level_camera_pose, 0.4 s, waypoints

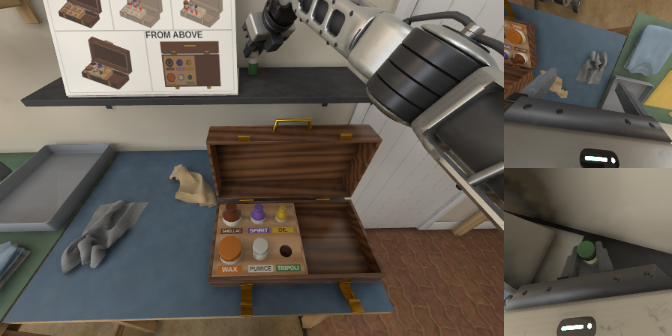R 3 156 619, -39 65 65, 86 0 52, 28. L -385 177 170, 0 100 0, -100 0 -2, 110. Base. Head 0 45. Camera 559, 0 71 71, 100 0 0
R501539405461565565586500552028 L404544293500600500400500498110 B500500500 E500500

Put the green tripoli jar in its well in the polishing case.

R504535399461565565585500552023 E500499
